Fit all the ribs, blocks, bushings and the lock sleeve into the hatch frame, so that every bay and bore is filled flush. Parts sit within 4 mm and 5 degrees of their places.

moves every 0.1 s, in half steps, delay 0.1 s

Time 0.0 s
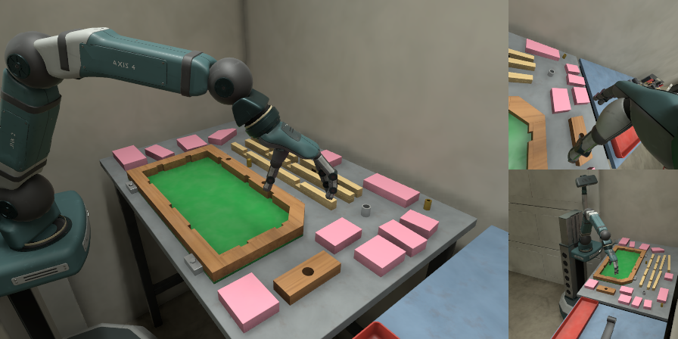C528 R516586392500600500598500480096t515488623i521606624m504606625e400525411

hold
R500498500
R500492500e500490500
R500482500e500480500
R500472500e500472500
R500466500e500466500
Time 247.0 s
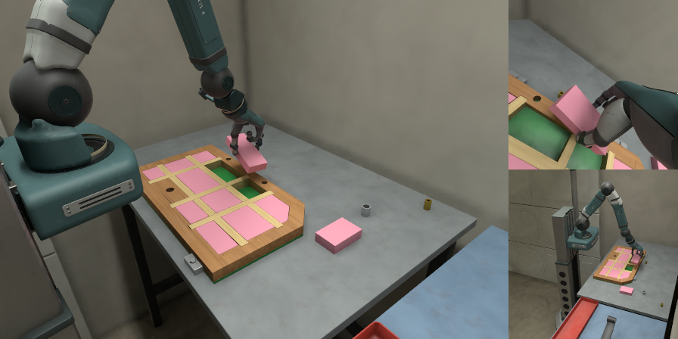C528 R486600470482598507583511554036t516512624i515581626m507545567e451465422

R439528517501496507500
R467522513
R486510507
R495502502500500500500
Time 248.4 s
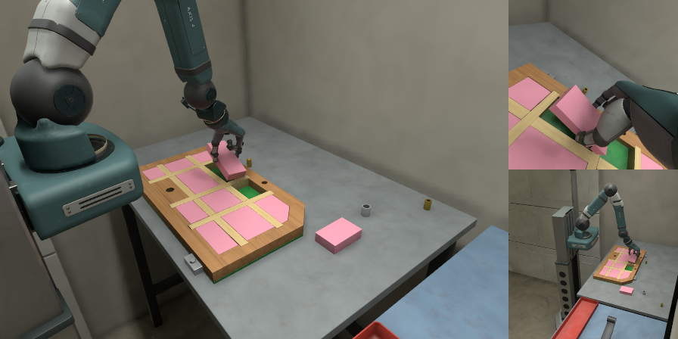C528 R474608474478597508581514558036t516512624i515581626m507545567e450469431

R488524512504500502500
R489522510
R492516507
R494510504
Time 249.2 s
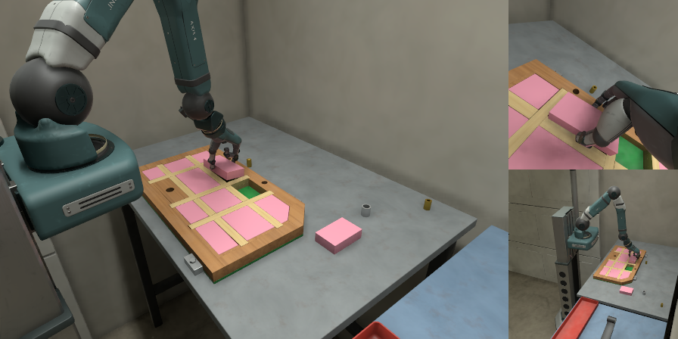C528 R471615477477597510580513558036t516512624i515581626m507545567e451475437

R497502505
R504502506
R508504506
R506506501506500496500
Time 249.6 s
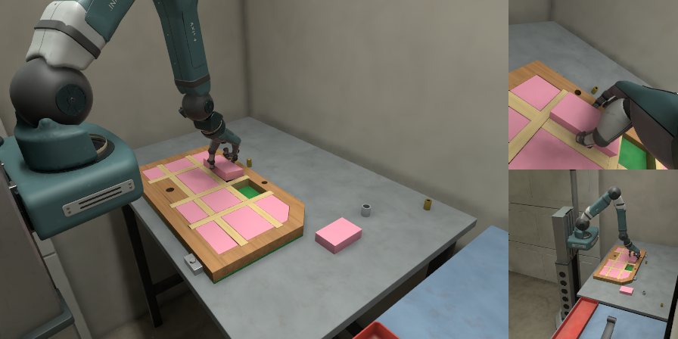C528 R471615478476597510580514558036t515512624i515581626m507545567e451475438

R502506496511500492500
R500506496511500492500
R497506496509502495500
R497506496509502495500
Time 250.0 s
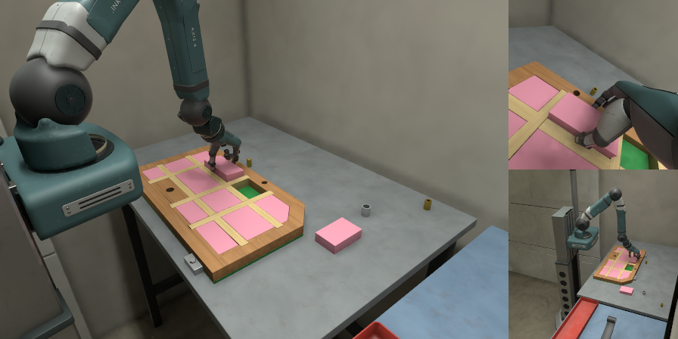C528 R471616478481597515580507559037t516510624i515580626m507545567e453477439

R495506496507500495500
R497504496
hold
R501502498500500500500
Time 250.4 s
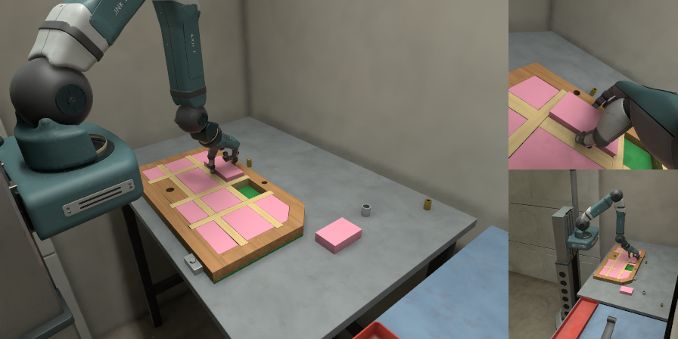C528 R471617478484597520581501559036t516511625i515581626m507545567e454479440

hold
Rt500505500i500496500
Rt500502500i500499500
Rt500499500i500501500
Rt500497500i500503500
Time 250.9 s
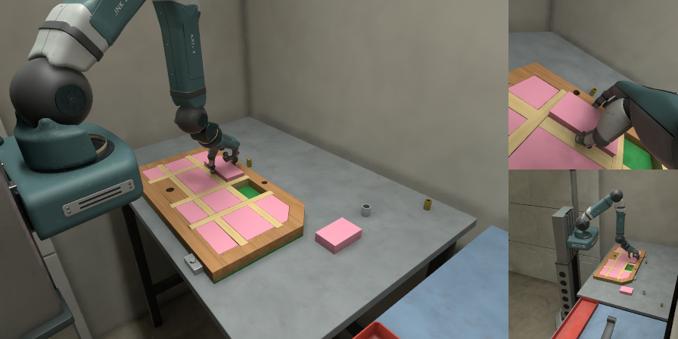C528 R471617477484597520581501559037t516511625i515581626m507545567e454479441

Rt500496500i500504500
hold
Rt500499500
Ri499504500
